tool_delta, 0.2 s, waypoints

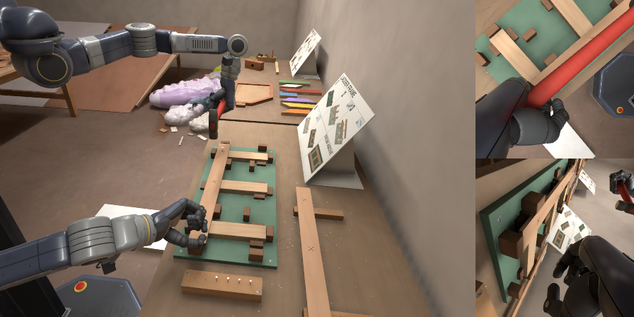R -51 478 420, 90 44 -3, 3 -1 100, 1, tips 17 35 107, 18 59 108, 6 43 74, -10 40 66, -21 39 60. L -91 389 873, -78 62 -4, -61 -74 28, 0, tips 35 -65 102, 21 -42 64, 5 -40 64, -10 -37 60, -22 -34 57. Base. Camera 573, 2 55 84, 100 -3 0

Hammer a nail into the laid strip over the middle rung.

R522436527505503503501t500500500i499500500m500500500r500500499l499500499 L500500499502501500500t499498500i500499496m500499498r499494492l499493491 B500500500
